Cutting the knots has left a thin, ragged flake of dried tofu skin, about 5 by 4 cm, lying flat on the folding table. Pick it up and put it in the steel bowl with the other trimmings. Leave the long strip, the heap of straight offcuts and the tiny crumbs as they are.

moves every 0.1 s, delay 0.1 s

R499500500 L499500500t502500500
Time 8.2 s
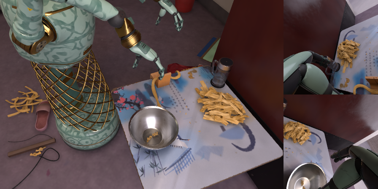C549 R505617378500600500590500457081t513490603i518589604m503590605e438545373 L529618449500600500410500543081t513510603i518411604m503410605e466542453

Lt500487501
Lt499479502
Lt499465501
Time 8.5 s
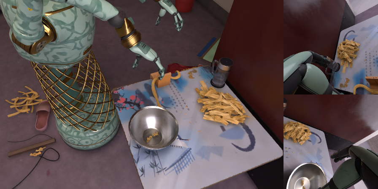C549 R505617378500600500590500457081t513490603i518589604m503590605e438545373 L529618449500600500410500543081t514507604i518411604m503410605e466542453

Lt501464497
Lt504463490
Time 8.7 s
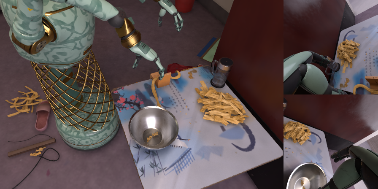C549 R505617378500600500590500457081t513490603i518589604m503590605e438545373 L529618449500600500410500543067t512490606i518411604m503410605e466542453

Lt506465483
Lt506469478
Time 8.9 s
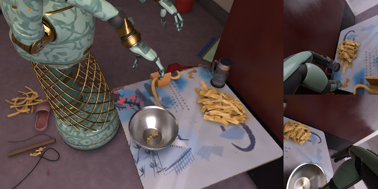C549 R505617378500600500590500457081t513490603i518589604m503590605e438545373 L529618449500600500410500543043t514467603i518411604m503410605e466542453

Lt506476478
Lt504484483
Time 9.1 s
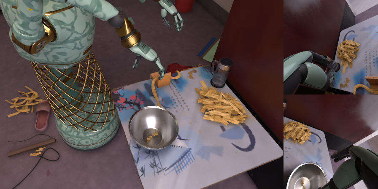C549 R505617378500600500590500457081t513490603i518589604m503590605e438545373 L529618449500600500410500543018t519442587i518411604m503410605e466542453

hold
Lt500496495
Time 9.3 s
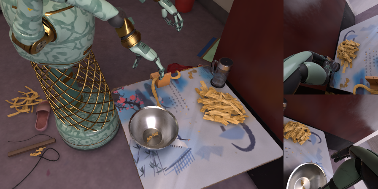C549 R505617378500600500590500457081t513490603i518589604m503590605e438545373 L529618449500600500410500543009t523432577i518411604m503410605e466542453

Lt502498497
Lt503498497
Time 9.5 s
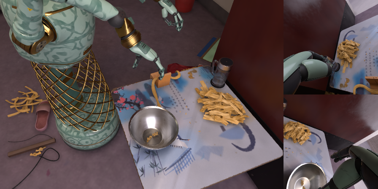C549 R505617378500600500590500457081t513490603i518589604m503590605e438545373 L529618449500600500410500543009t523432576i518410604m503410605e466542453

Lt504499497
Lt504499497
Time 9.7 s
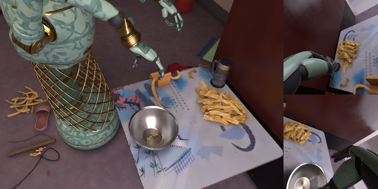C549 R505617378500600500590500457081t513490603i518589604m503590605e438545373 L529618449500600500410500543008t526431576i518410604m503410605e466542453

L498500500t504499497
Lt504499498
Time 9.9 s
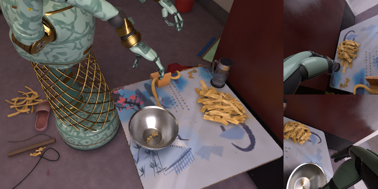C549 R505617378500600500590500457081t513490603i518589604m503590605e438545373 L529618449500600500410500543008t528431574i518410604m503410605e466542453

Lt504499498
Lt504499498
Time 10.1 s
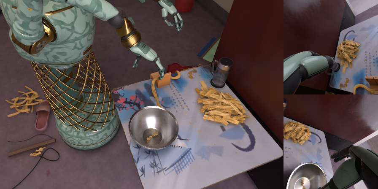C549 R505617378500600500590500457081t513490603i518589604m503590605e438545373 L528618449500600500410500543007t531430573i518411604m503410605e466541453

Lt504500498
R497500496 L501500501t504500498
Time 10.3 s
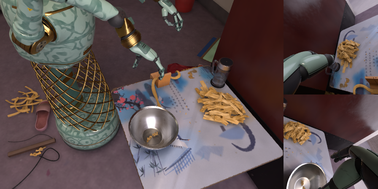C549 R505617378500600500590500457081t513490603i518589604m503590605e438545373 L528618449500600500410500543007t534430571i518411604m503410605e466541453

R489500479 L511500504500500499500t504499498
R481500462 L523501506499500498500t504499498
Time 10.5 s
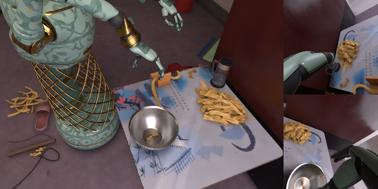C549 R505617376500600500590500457081t513490603i518589604m503590605e436545370 L529618450500600500410500543007t536430570i518411604m503410605e468542453

R478500455 L532502508499500498500t503499498
R477500454 L538502509499500497500t502499498
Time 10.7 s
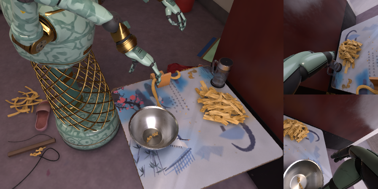C549 R501617370500600500590500457081t513490603i518589604m503590605e433545367 L534618451501600499410501543006t538429569i518411604m503410605e471542455

R477500455e474508473 L540502510499499496500
R478500455e474511475 L539501511499500496500
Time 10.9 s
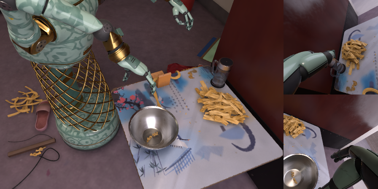C549 R496617359500600501590500457081t513490603i518589604m503590605e427546360 L542619453502600498410502543005t539429568i518411604m503410605e478545457

R478500455e474515475 L534501509499500497500t500501500
R477500455 L526501507
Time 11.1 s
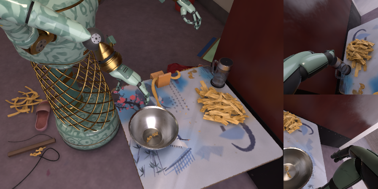C549 R491617347500600501590500457081t513490603i518589604m503590605e417550352 L553619456504600497410505543005t540428567i518411604m503410605e486550459

R477500454 L514500504500499498500
R479500458 Lt500500501
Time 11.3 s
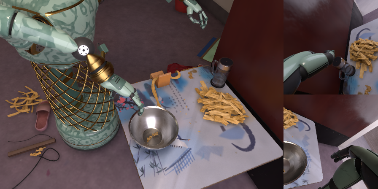C549 R487617340500600501591500458081t513490603i518589604m503590605e414552349 L557620456504600497410505543005t540429567i518411604m503410605e488552459

R487500476
R495500493
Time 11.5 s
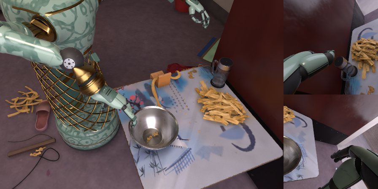C549 R483617330500600501591500458081t513490603i518589604m503590605e408558344 L559619457506600497410506543006t540429568i518411604m503410605e489552460

hold
R500499501
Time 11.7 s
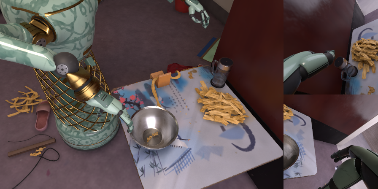C549 R481618328500600501590500457081t513490603i518589604m503590605e407558344 L558619457506600497410507543006t540429568i518411604m503410605e489552460

hold
hold
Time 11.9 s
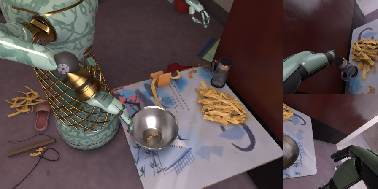C549 R482617328500600500590500457081t513490603i518589604m503590605e407558344 L559619457506600497410507543006t540429568i518411604m503410605e489552460

R499499501
R499498501
hold
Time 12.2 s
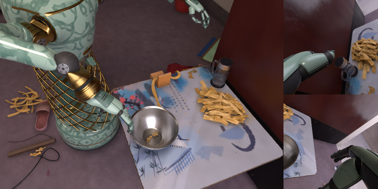C549 R482617328500600500590500457081t513490603i518589604m503590605e407558344 L558619457506600497410507543006t540429568i518411604m503410605e489552460

hold
R499500501
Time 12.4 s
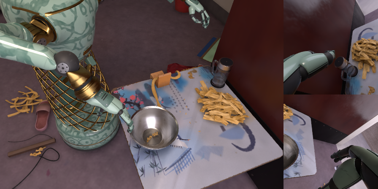C549 R482617328500600500590500457081t513490603i518589604m503590605e407558344 L559619457506600497410507543006t540429568i518411604m503410605e489552460

R499501501 L499502501
R499505501e503503500 L499505501e502507498
R499509501e503509501 L499509501e502512498
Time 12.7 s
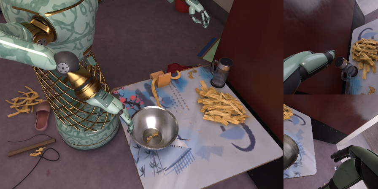C549 R482617328500600500590500457081t513490603i518589604m503590605e407558344 L558620457506600497410507543006t540429568i518411604m503410605e489552460

R499513501e502514500 L499514501e502517499
R499517501e502518500 L499518501e502520499
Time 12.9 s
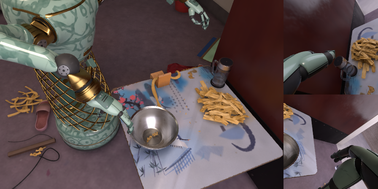C549 R481619328499600500590501457081t513490603i518589604m503590605e407560344 L558622457506600497410507543006t540429568i518411604m503410605e489554460

R499522501e503521499 L499522501e503523500
R499525501e504522499 L499525501e504524501
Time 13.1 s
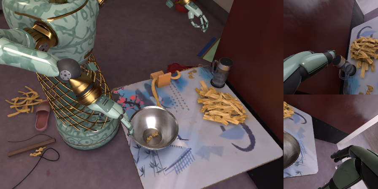C549 R481624328500600500590500457081t513490603i518589604m503590605e407566344 L558627457506600497410507543006t540429568i518411604m503410605e489560460

R499525501e504522499 L499526501e504524501
R499522501e503521499 L499523500e503523500
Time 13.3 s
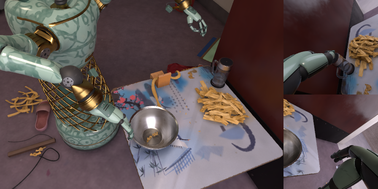C549 R481630328500600500590500457081t513490603i518589604m503590605e408571344 L558633457506600497410507543005t540429568i518411604m503410605e490565460

R499520501e503520499 L499520500e502522499
R499518501e502520500 L499518501e501521498
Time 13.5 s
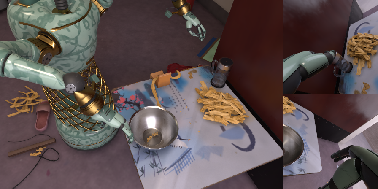C549 R481634328500600500590500457081t513490603i518589604m503590605e408573344 L558637457506600497410507542005t540429568i518411604m503410605e490568460

R499519501e502520500 L499519501e502522499
R499521501e503521500 L499520500e502523499
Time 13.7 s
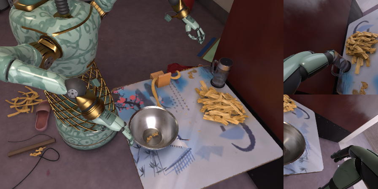C549 R481638328500600500590500457081t513490603i518589604m503590605e408577344 L558641457506600497410507542005t540429568i518411604m503410605e490572460

R499522501e503522499 L499522500e502523499
R500520501e502521499 L499521501e502523499
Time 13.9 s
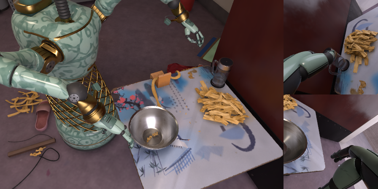C549 R481643328500600500590500457081t513490603i518589604m503590605e408582344 L558645457506600497410507542005t540429568i518411604m503410605e490576460

R500518501e502520500 L500519501e502522499
R499519501e502520500 L500520501e502522499
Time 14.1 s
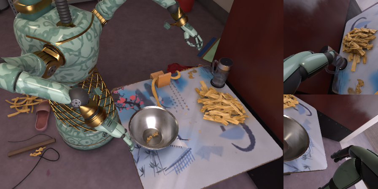C549 R481648328500600500590500457081t513490603i518589604m503590605e408587344 L558650457506600497410507543006t540429568i518411604m503410605e490581460

R499519501e502520500 L499520501e502522499
R499520501e502521500 L499520501e501522499
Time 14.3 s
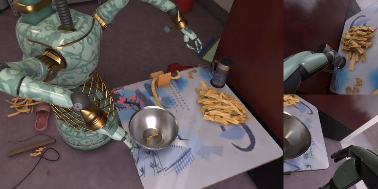C549 R481653328500600500590500457081t513490603i518589604m503590605e408593344 L559655457506600497410507543006t540429568i518411604m503410605e490588460

R499521501e502521499 L499521500e501523499
R499521501e502521499 L499521500e502523499
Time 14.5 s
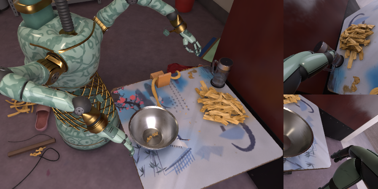C549 R481657328500600500590500457081t513490603i518589604m503590605e408598344 L559660457506600497410507543006t540429568i518411604m503410605e490592460

R499520500e502521499 L499520501e502522499
R499519500e502520500 L499520501e502522500
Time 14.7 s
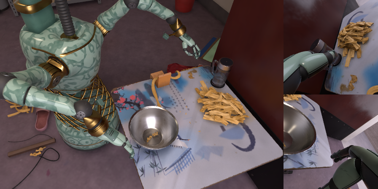C549 R481662328500600500590500457081t513490603i518589604m503590605e408602344 L558665457506600497410507543006t540429568i518411604m503410605e490597460

R500520501e503520500 L499520501e502522500
R500520501e503521500 L499520501e502522499
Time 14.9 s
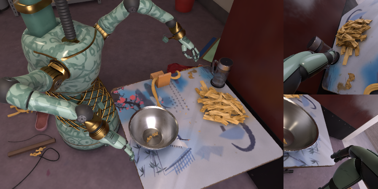C549 R481666328500600500590500457081t513490603i518589604m503590605e408607344 L558669457506600497410507543006t540429568i518411604m503410605e490601460

R499520501e502521499 L500520500e502523499
R499519501e501521500 L500520500e502522499
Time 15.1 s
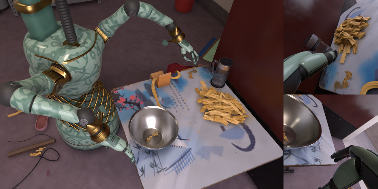C549 R481671328500600500590501457081t513490603i518589604m503590605e408611344 L558673457506600497410507543006t540429568i518411604m503410605e490606460

R499519501e502520500 L499519501e501522499
R500517500e501520500 L499517501t500500499e500521498
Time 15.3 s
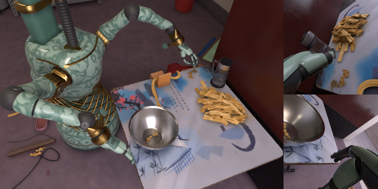C549 R481675328500600500590500457081t513490603i518589604m503590605e408616344 L559678457506600497410507543006t540429568i518411604m503410605e489610460

R500513500e501519500 L499513500e500520497
R499508501e501513500 L500509500e500514498
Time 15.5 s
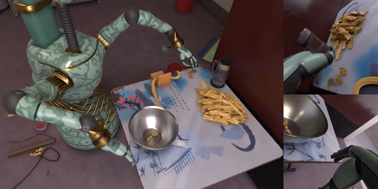C549 R481678328500600500590500457081t513490603i518589604m503590605e408618344 L558681457506600497410507543005t540429568i518411604m503410605e489612460

R499503501 L500504501e502507499
Lt500500501e502502500
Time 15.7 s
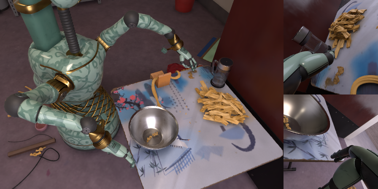C549 R481680328499600500590501457081t513490603i518589604m503590605e407621344 L558683457506600497410507543006t540429568i518411604m503410605e489615459

hold
hold
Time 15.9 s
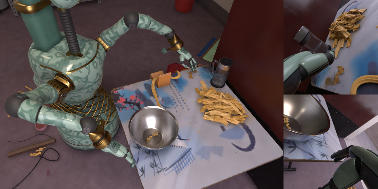C549 R481680328500600500590500457081t513490603i518589604m503590605e407621344 L559683457506600497410507543006t540429568i518411604m503410605e489616460

L498518500
L496534500499501500500e513510509
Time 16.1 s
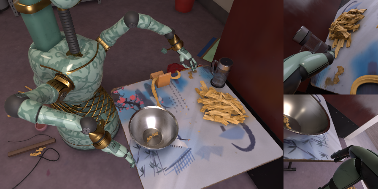C549 R481680328500600500590500457081t513490603i518589604m503590605e407621344 L559683457506600497410507543006t540429568i518411604m503410605e489615460

L497528501
L499514501
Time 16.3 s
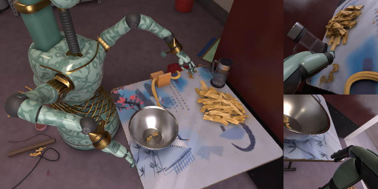C549 R481680328500600500590500457081t513490603i518589604m503590605e407621344 L558690456506600497410507543006t540429569i518411604m503410605e491617462

L499507500t500500499
L499504500
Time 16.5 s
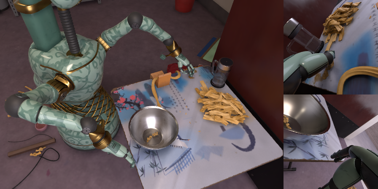C549 R481680328500600500590501457081t513490603i518589604m503590605e407621344 L558693457506600496410507543006t540429569i518411604m503410605e493618463

L499504500500500500500
Lm500501501
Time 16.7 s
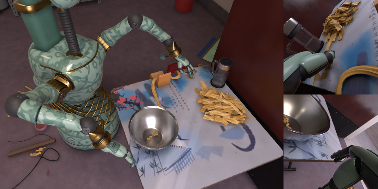C549 R481680328500600500590500457081t513490603i518589604m503590605e407621344 L558694457507600496410508543006t540429568i518411604m503410605e493618463

Lm500502501
hold
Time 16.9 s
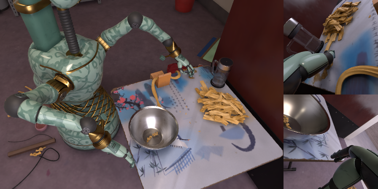C549 R481680328500600500590500457081t513490603i518589604m503590605e407621344 L558694457507600496410508543006t540429568i518411604m503409605e493618463

R500500501 L499503502m501503501
L498503506m501504502
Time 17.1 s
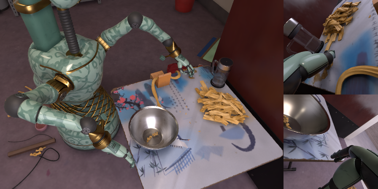C549 R481680328500600500590500457081t513490603i518589604m503590605e407621344 L558694457507600496410508543006t540429568i518411604m503410605e493618464

L496503511m501505502
L494502518m499507502
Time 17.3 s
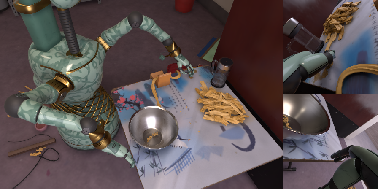C549 R481680328500600500590500457081t513490603i518589604m503590605e407621344 L557694458508600496410508543007t540429568i518411604m505408605e493618465

L493502522m497509501
L494503519m496510500
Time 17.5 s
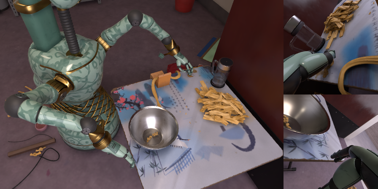C549 R481680328500600500590500457081t513490603i518589604m503590605e407621344 L556694462508600496410509543006t540429568i518411604m505410606e493618467

L496503513t499500500m496509499
L497502507m497507499
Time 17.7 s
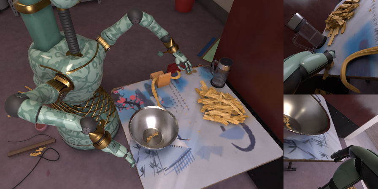C549 R481680328500600500590500457081t513490603i518589604m503590605e407621344 L555694465508600496410509543004t540429568i518411604m502413605e493617469

L498500504m499502500
L499495502t500500501m502496501
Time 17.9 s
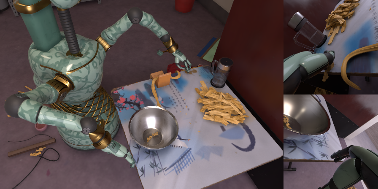C549 R481680328500600500590501457081t513490603i518589604m503590605e407621344 L555694466507600496410508543003t539429568i518411604m501416604e492617470

L499488501m505493501
L499479500m503493500
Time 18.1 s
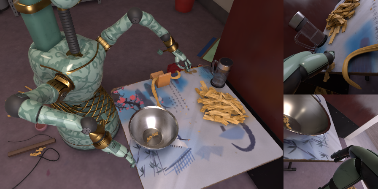C549 R482680329499600500590501457081t513490603i518589604m503590605e407621344 L555692467507600496410507543004t539429568i518411604m502414605e492616470

L499474500m501497500
L499482500m499500500
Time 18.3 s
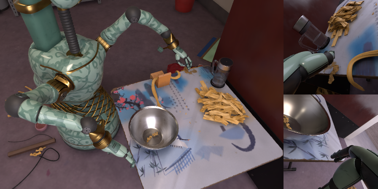C549 R481680328499600500590501457081t513490603i518589604m503590605e407621344 L555685466507600496410507543006t539429569i518411604m504409605e489614468

Lt500500499
hold
